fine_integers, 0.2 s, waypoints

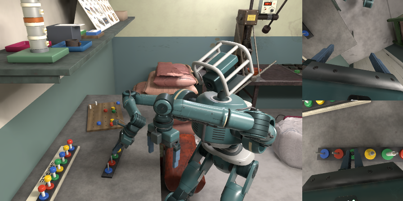R 452 -323 50, 44 -39 -81, -65 -76 1, 11. L 492 43 232, 0 0 -100, 0 100 0, 110. Base. Camera 1004 509 752, -64 -66 -40, -72 70 0
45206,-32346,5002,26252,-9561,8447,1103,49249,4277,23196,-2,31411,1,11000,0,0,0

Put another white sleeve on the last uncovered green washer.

45144,-32277,4707,26272,-9555,8435,873,49239,4287,23199,-2,31412,3,11000,0,-5,2
